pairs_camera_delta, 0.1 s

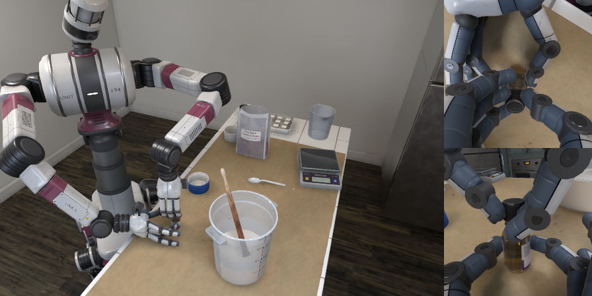R -166 252 1129, 97 2 24, 19 55 -81, 24, tips 0 -24 145, 23 78 145, 0 18 144, -23 78 145. L -165 211 1108, 1 84 55, 2 -55 84, 11, tips 0 12 143, 23 -11 146, 0 -16 145, -23 -11 148. Camera 874, 1 -83 -56

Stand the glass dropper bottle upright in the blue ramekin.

R: position x=+0 y=+1 z=+0 rotation rx=-0.1 ry=-0.5 rz=-0.3 grip=-15 thumb thumb_x=+0 thumb_y=+26 thumb_z=-12 index index_x=+0 index_y=+1 index_z=+0 middle middle_x=+0 middle_y=-29 middle_z=-12 ring ring_x=+0 ring_y=+1 ring_z=+0 | L: position x=+0 y=+1 z=+1 rotation rx=+0.1 ry=+0.4 rz=+0.6 grip=-11 thumb thumb_x=+0 thumb_y=-20 thumb_z=-10 index index_x=+0 index_y=+0 index_z=+0 middle middle_x=+0 middle_y=+31 middle_z=-18 ring ring_x=+0 ring_y=+2 ring_z=-1
